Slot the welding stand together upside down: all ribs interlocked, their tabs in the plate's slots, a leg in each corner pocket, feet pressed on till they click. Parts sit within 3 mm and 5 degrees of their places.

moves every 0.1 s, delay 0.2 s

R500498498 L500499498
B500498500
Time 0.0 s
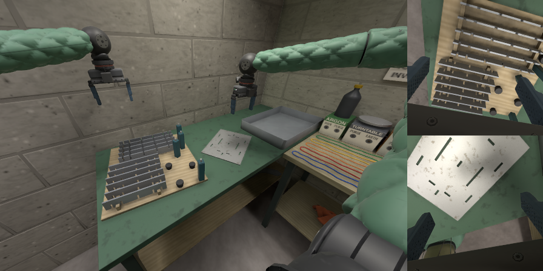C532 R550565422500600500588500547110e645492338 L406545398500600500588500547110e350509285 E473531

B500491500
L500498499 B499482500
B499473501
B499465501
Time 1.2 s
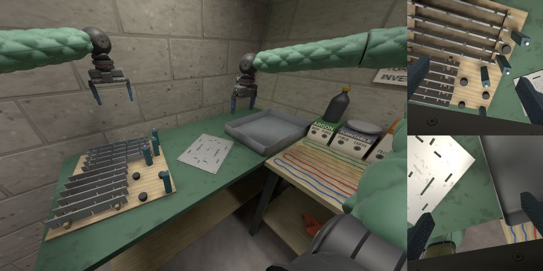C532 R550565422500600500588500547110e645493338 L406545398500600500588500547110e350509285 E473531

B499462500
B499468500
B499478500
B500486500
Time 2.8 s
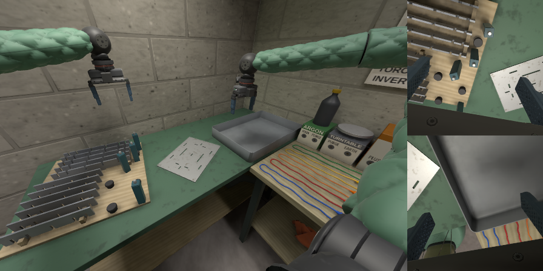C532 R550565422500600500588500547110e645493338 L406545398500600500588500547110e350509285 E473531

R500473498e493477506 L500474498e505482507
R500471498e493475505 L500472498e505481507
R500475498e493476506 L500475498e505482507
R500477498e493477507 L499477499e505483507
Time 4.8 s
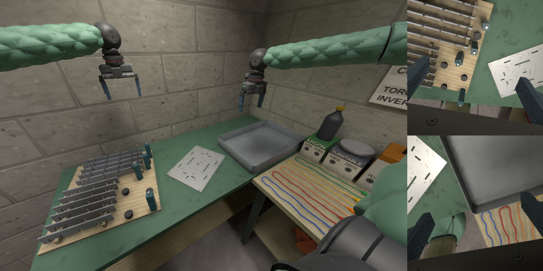C534 R566564417500600500592500539110e654492326 L421545406500600500592500539110e355508298 E477533

E563530
hold
hold
hold
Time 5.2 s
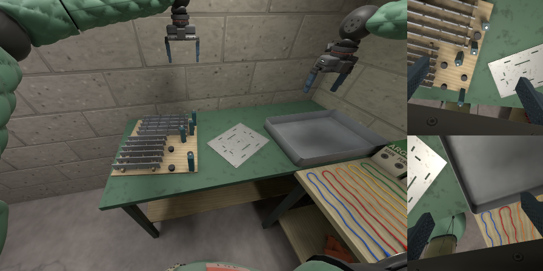C543 R626561387500600500600500506110e678489271 L485542425500600500600500506110e387505346 E497543

hold
R499498499
hold
L499499498500500500460
R506497497 L495505496500503500460
R515496496 L490513493500508500460
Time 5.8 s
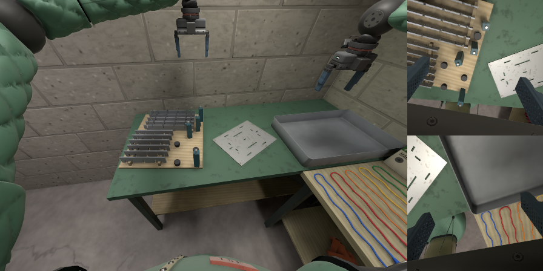C544 R629561385500600500600500504110e678489268 L488541425500600500600500504110e389505348 E498543

R527495495 L484522491500513500460
R536494494 L482527489500517500460
R543493493 L481528489500519500462e484521499
R547493492 L482526489500520500500e485518498
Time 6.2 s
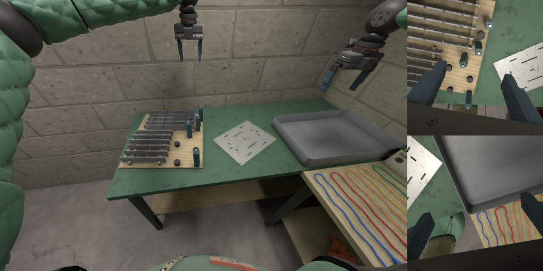C544 R635560384500600500600500504110e681492266 L485547423500600500600500494066e385508347 E498543

R549493492 L483525489500520500500e486518498
R549493492 L484524490500520499500e488519499
R545493493 L484522491500520499500
R541494493 L484522491500520500500
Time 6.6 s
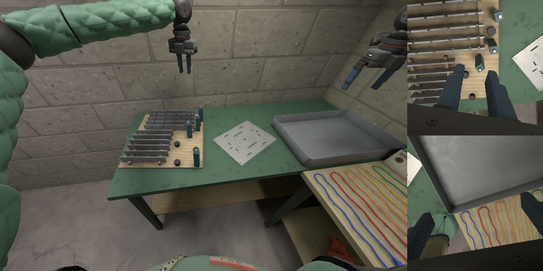C544 R654558382499600500600501504110e686501258 L478558419499600500594501467028e376515345 E498543

R530494494 L485521491500520500500
R522495495 L485522491500520500500
R512497497 L485521491500519500500
L485521491500520500500e492514498
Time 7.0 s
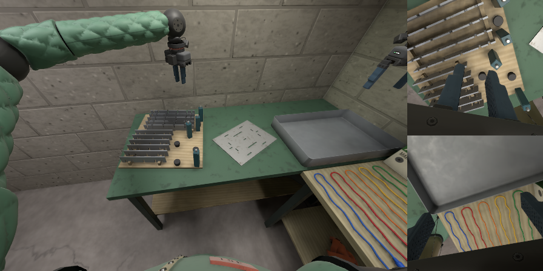C544 R672556380499600500600501504110e689508254 L471569416500600500579500438028e367523342 E498543

L485521491500520500500e493513498
L486520491500520500500e492513497
R499498498 L485522491500519500500
L485523491500520500500
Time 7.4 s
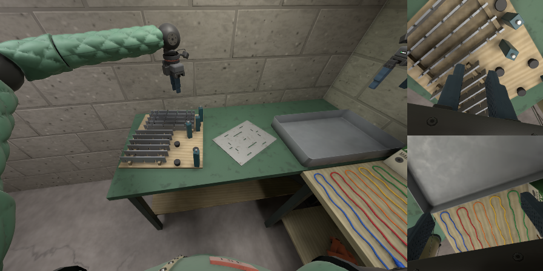C544 R674556380500600500600500504110e690508253 L466577413500600500561500420028e363527339 E498543

L484524490500520500500
L484524490500520500500
L482527489500520500500
L481529489500520500500e488515492
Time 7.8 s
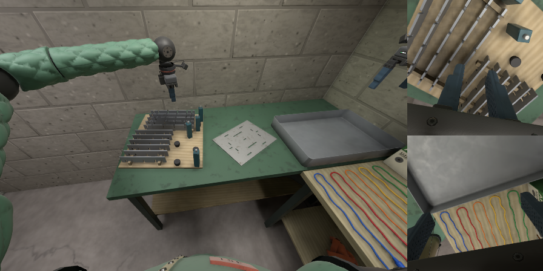C544 R674556380500600500600500504110e690508254 L460588409500600500533500405028e355535335 E498543

L482528489500517500500
L484525490500514500500
L488519492500509500500
L492514495
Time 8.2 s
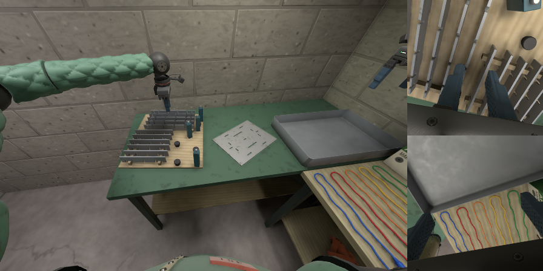C544 R674556380500600500600500504110e690508254 L454599405500600500509500400028e351539331 E498543

L496507497500501500500
hold
hold
hold
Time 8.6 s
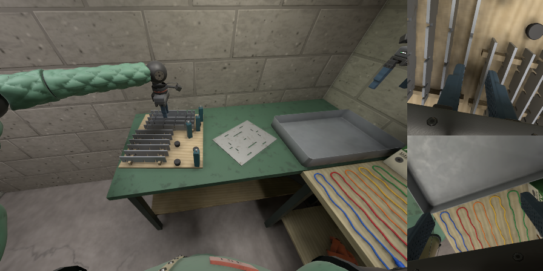C544 R675556380500600500600500504110e690508254 L451606403500600500501500400028e348543329 E498543

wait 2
R499496497 L499498499
R498496496 L498497498
R498496496
hold
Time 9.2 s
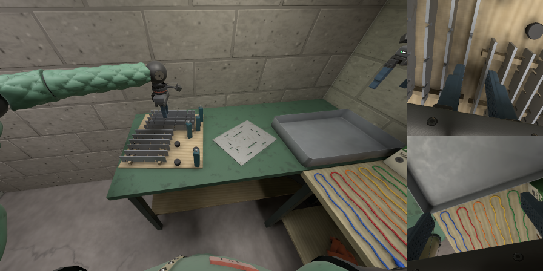C544 R674555380500600500600500504110e690508254 L451605403500600500501500400028e348543329 E498543

hold
hold
L499507501
L499515503
L499524505e508511508
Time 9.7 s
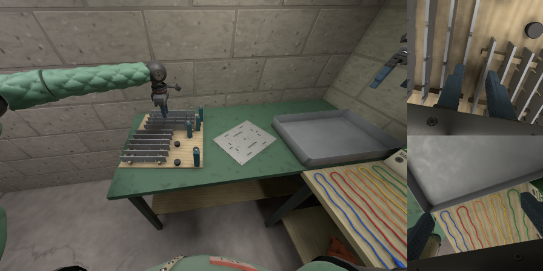C544 R674555380500600500600500504110e690508253 L450605403500600500501500400028e348543329 E498543

L498529506e507513507
L498530506e507515507
L498529504e507516507
L499525502e508513507
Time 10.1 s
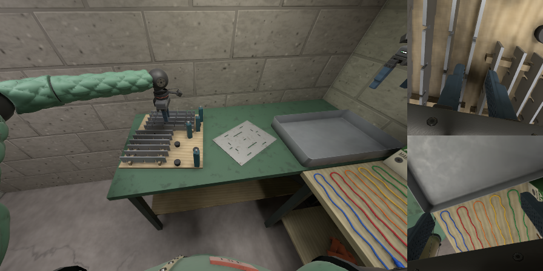C544 R674555380500600500600500504110e690508253 L450615405500600500501500400028e349546330 E498543

L498524500
L499519499
L499515499
L499507499
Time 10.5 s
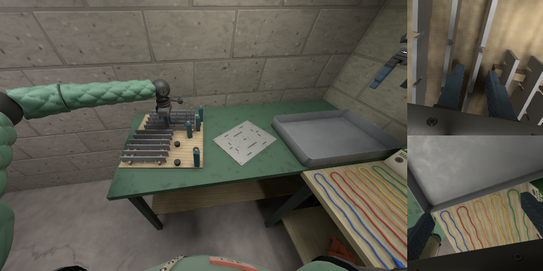C544 R674555379500600500600500504110e690508253 L450626407500600500501500400028e350551331 E498543

hold
hold
hold
L500499499500500500472
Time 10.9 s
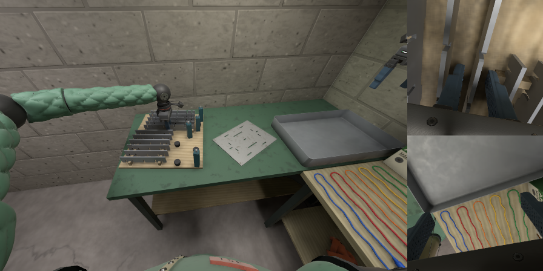C544 R674555380500600500600500504110e690508253 L450630407500600500501500400028e350554331 E498543

hold
hold
hold
hold
hold
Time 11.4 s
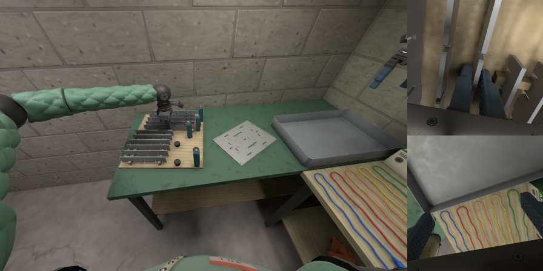C544 R674555380500600500600500504110e690508253 L450630407500600500501500400004e350554332 E498543

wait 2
L499488499
L499477499
Re497494507 L499461500e502484502
L499450499e501479501
L499442499e503477502
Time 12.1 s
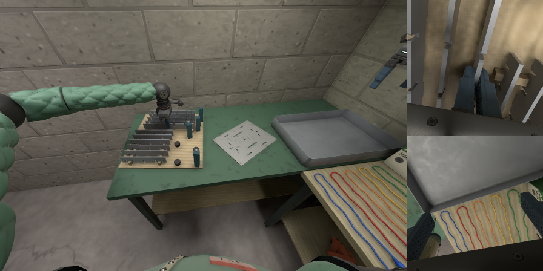C544 R674555379500600500600500504110e690508253 L450627407500600500501500400005e350552331 E498543

L499444499e505479503
L501453499e506483504
L503461499e507485505
L508472497500499500500e509488507
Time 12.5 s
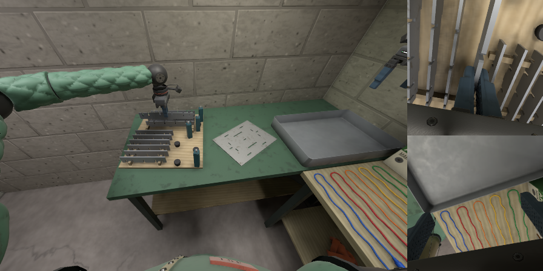C544 R674555379500600500600500504110e690508253 L450603407500600500501500400005e349540330 E498543

L514478495501498500500
L523482494501497500500
L530488492501496500500
L539494490501495500500
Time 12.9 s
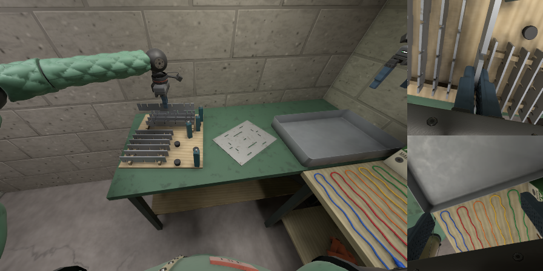C544 R674555379500600500600500504110e690508253 L453594406500600500502500400005e351537331 E498543

L545498488501494500500e530497523
L551502487502493500500e536498526
L554505486502492500500e540498527
L556508486502491500500e542501527
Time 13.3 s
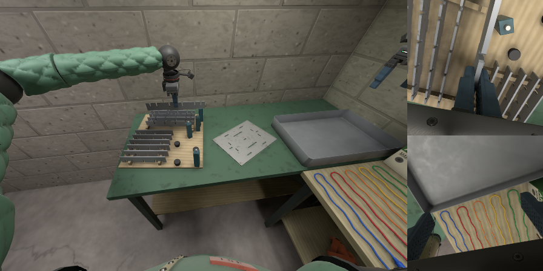C544 R674555379500600500600500504110e690508253 L469591403499600502509502400005e359535338 E498543

L555509486503490500500e545505527
L555511486503490500500e547506526
L553512486503490500500e548505524
L553513487502490500500e551505523
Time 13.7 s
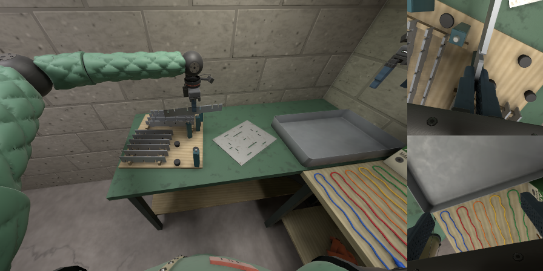C544 R674555379500600500600500504110e690508253 L494596397498600505524506403005e379535351 E498543

L553513487502490500500e554508522
L554513486502490501500e555507520
L554514486503490501500e558507518
L554514486503491501500e560509516
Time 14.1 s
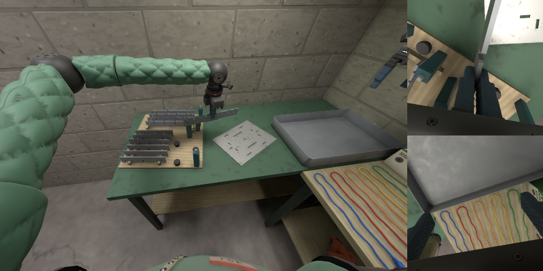C544 R674555379500600500600500504110e689508253 L514602393497600508537508407005e393536357 E498543

L553513487502491501500e558510513
L552514486502492500500e558511510
L551514486502492500500e560512508
L549514487502493501500e559514506
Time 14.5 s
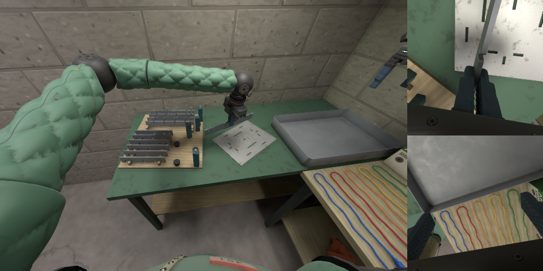C544 R673555379500600500600500504110e689508253 L539610387493599510551512415005e421539365 E498543

L547512488502494501500e555511503
L537512490501496500500e547513501
L529510491501497500500e537513499
L519504495e526507499
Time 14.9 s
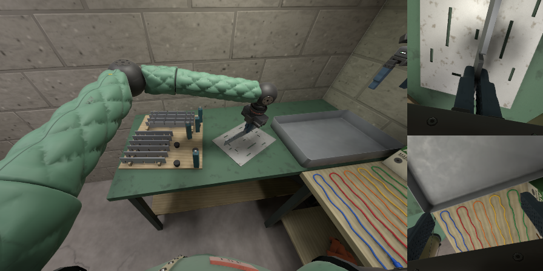C544 R673556379500600500600500504110e689508253 L557617383491599512558515420005e437542366 E498543

L511505495e519508499
L505499498
L501499498
hold
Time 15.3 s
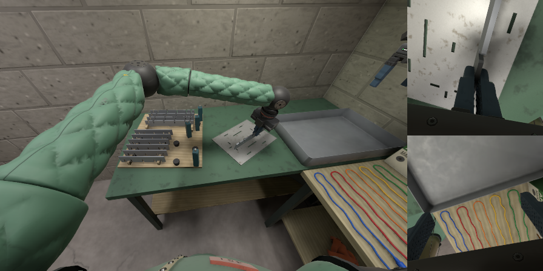C544 R673554379500600500600500504110e688507253 L567619381490599512560516422005e447543366 E498543

hold
L499506499
L498514499
L498520498
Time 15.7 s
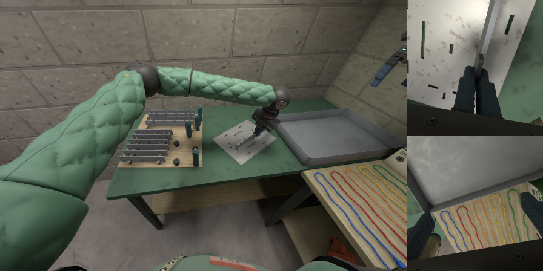C544 R673554379500600500600500504110e688507253 L567619381490599512560516422005e447543366 E498543

L498518499500499500500
R499498498 L499516498
L499512499
L500508498
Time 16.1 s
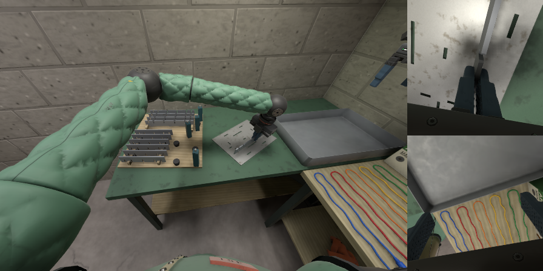C544 R673554379500600500600500504110e688507253 L567628381490599512561515422005e448548366 E498543

L499504498
L500501498e507503499
L500500498e508503500
L501500497e508504499
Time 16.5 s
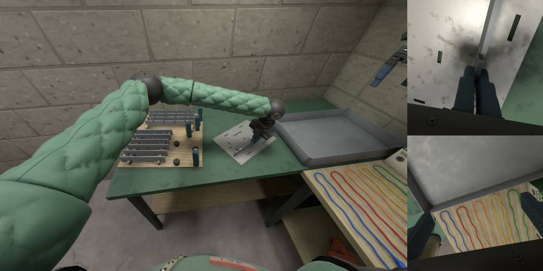C544 R673555379500600500600500504110e689508253 L567633381490599512561516422005e448552366 E498544

L500500497e506507500
L500498499497500497500e500507500
L498500500493500495500
L498498501491500493500
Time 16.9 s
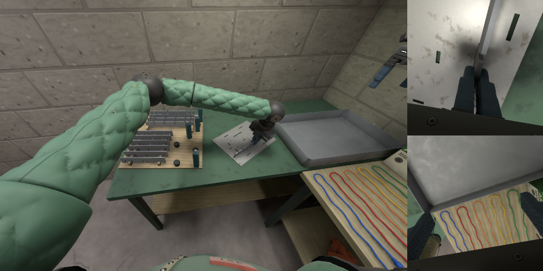C544 R673555379500600500600500504110e689507253 L567633381490599512560516422005e449551366 E498543

L497498501492500493500
L498498501495500495500
L499498500498500498500
hold
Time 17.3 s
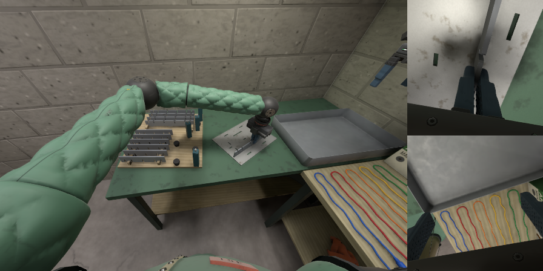C544 R673554379500600500600500504110e689507253 L567633381499600501561501421005e444556366 E498543

hold
L499499499500500500523
hold
hold
hold
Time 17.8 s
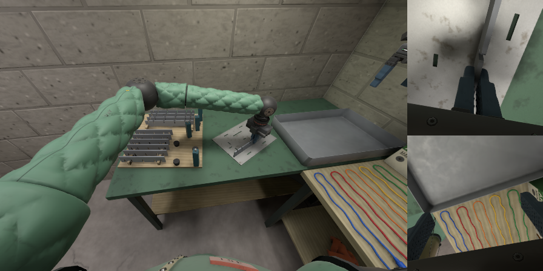C544 R673554379500600500600500504110e688507253 L567633381500600500561500421005e442557367 E498543

hold
hold
L499497499
L499489499
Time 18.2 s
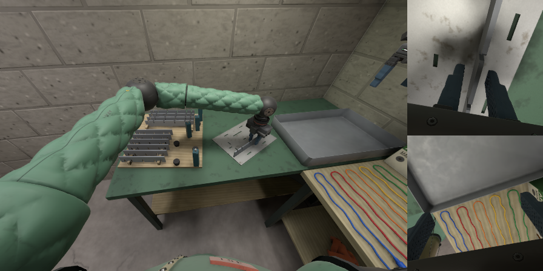C544 R673554379500600500600500504110e688507253 L567633381500600500561500421028e442557366 E498543

L499479499
L498471500
L495470500500501500500e501487500
L490471502500502500500e496486501
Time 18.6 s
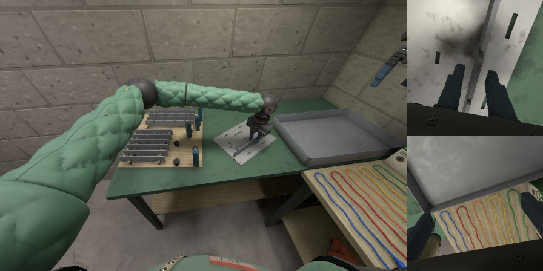C544 R673554379500600500600500504110e688507253 L567628381500600500561500421028e442554367 E498543

L486473503500502500500e492488501
L480477504500503500500e488493500
L476474506500504500500e484491500
Re498497507 L470480508500504500500e478493499
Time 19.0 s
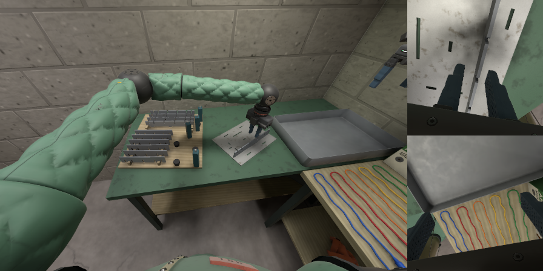C544 R673555379500600500600500504110e689508253 L563619382500600500559500420028e438549367 E498543

L467482509500505500500e474493498
L461484511500505500500e469497497
L457482512500506500500e467494496
L452487513500507500500e465498495
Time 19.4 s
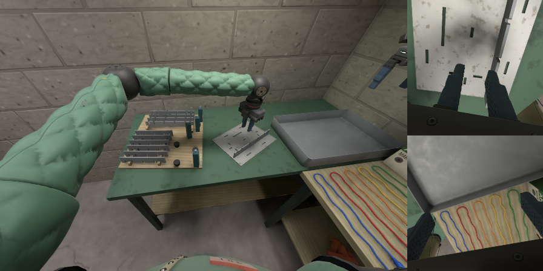C544 R673556379500600500600500504110e689508253 L552611386500600500554500416028e427545366 E498543

L449489514500508500500e462499493
L446491515500509500500e460499491
L444492515500509500500e458501489
L446493516500509500500e463502489
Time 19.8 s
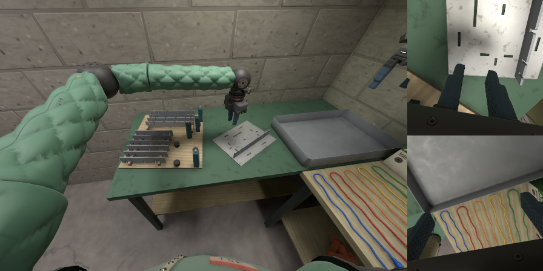C544 R673556379500600500600500504110e689508253 L534606391500600500546500411028e410543363 E498543

L445495516500509500500e464502488
L446497515500509500500e463503486
L445497515500509500500e464503485
L444499516500509501500e467505485
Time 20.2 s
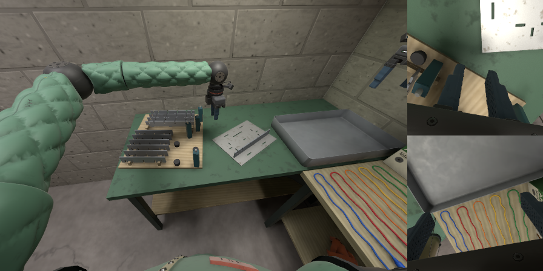C544 R674555379500600500600500504110e689508253 L512604398500600500534500406028e391542357 E498543

L445498516500509501500e470503485
L445501515500509500500e470505484
L446502515500509500500e472506484
L447504515500508500500e475507485
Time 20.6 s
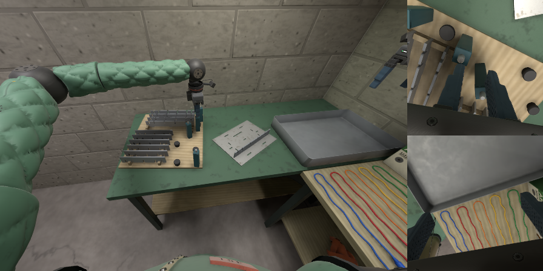C544 R674555379500600500600500504110e690508253 L489603404500600500521500402028e375542349 E498543

L451507514500507500500e477508485
L455508513500506500500e481507487
L460511511500505500500
L468512509501504500500
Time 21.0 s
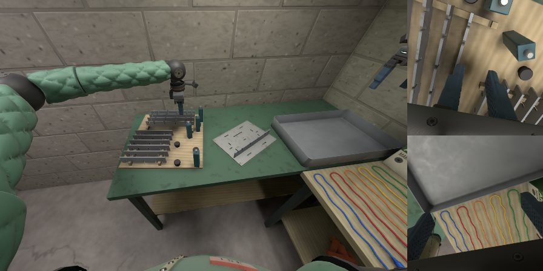C544 R674555379500600500600500504110e690508253 L465606412501600500508500400028e359544339 E498543

L472515507501503500500
L480517505500503501500
L485518503
L492515501500501500500
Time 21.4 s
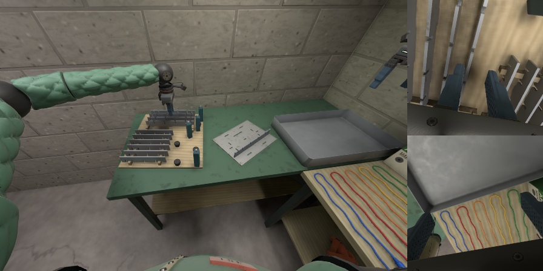C544 R674555379500600500600500504110e690508253 L453612415501600500503500400028e354548335 E498543

L495511500
L498505499
hold
L500499499
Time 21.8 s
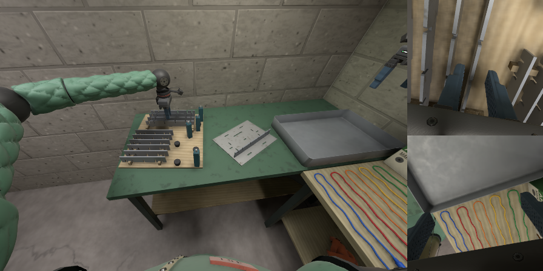C544 R674555379500600500600500504110e690508253 L450618416500600499501499400028e353550334 E498543

Le506499505
hold
hold
L499506499
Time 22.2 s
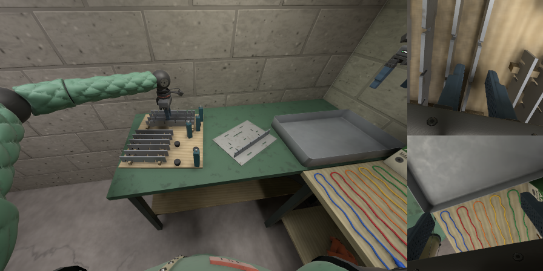C544 R674555379500600500600500504110e690508253 L450619416500600499501499400028e353550334 E498543

L499513499
L499520499
L499522499
L499519499
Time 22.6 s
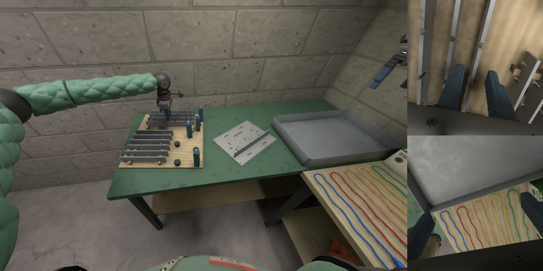C544 R674556380500600500600500504110e690508253 L450623416500600500501500400028e354553335 E498543

L499515499
L499506499
hold
hold
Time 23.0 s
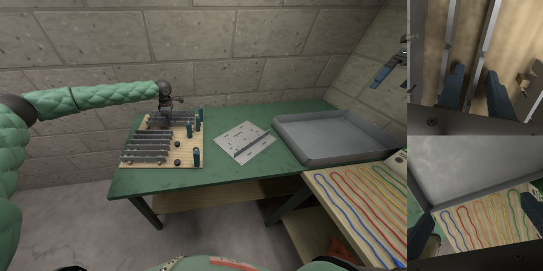C544 R674556379500600500600500504110e690508253 L450630416500600499501499400028e354556335 E498543

hold
L499499499500500500472
hold
hold
hold
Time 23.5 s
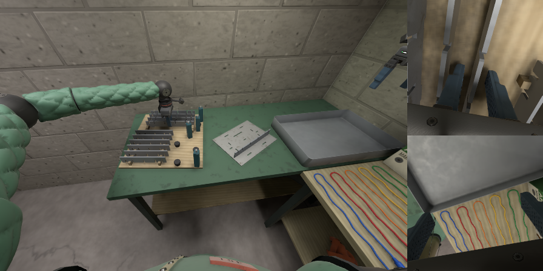C544 R674556379500600500600500504110e690508253 L450630416500600500501500400028e354556335 E498543

hold
hold
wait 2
L500489499e506495505
L500478499e503490503
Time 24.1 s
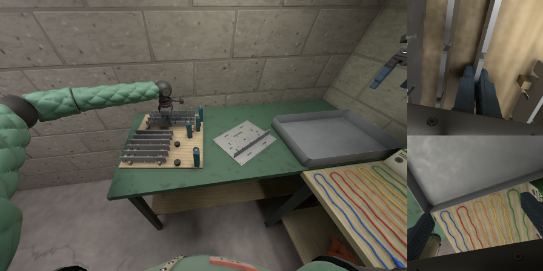C544 R674556379500600500600500504110e690508253 L450631416500600500501500400005e354556335 E498543

L501467499501499500500e503486503
L501462498
L505459499501498500500
L507463498501497500500
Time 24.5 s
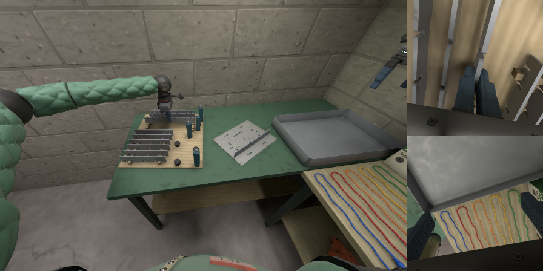C544 R674555379500600500600500504110e690508253 L450622416500600500502500400005e354552334 E498543

L511468497501496500500
L513470496501496500500e512488509
L517474495501497500500e512488509
L520475494501497500500e515490511
